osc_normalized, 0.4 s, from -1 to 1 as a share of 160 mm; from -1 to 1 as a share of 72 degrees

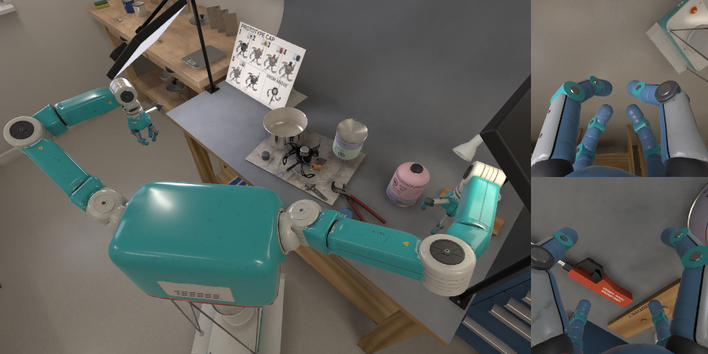R 173 -706 947, 1 1 -100, 79 -61 0, 106, tips 0 -60 123, 59 0 123, 0 60 123, -60 0 123. L 417 331 995, 0 0 -100, 0 -100 0, 25, tips 0 19 123, 19 0 123, 0 -19 123, -19 0 123. Base. Camera -305 -236 1737, 60 10 -79, 10 -99 -5

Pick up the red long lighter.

[-0.023, -0.432, -0.059, -0.002, -0.002, -0.006, -0.68, 0.000, 0.000, 0.000, 0.000, 0.000, 0.000, 0.000, 0.000, 0.000, 0.000, 0.000, 0.000, 0.000, 0.000, 0.000, 0.000, 0.000, 0.000, 0.59, 0.000, 0.000, 0.000, 0.000, 0.000, 0.000, 0.000, 0.000, 0.000, 0.000, 0.000, 0.000, 0.000, 0.000, 0.000]
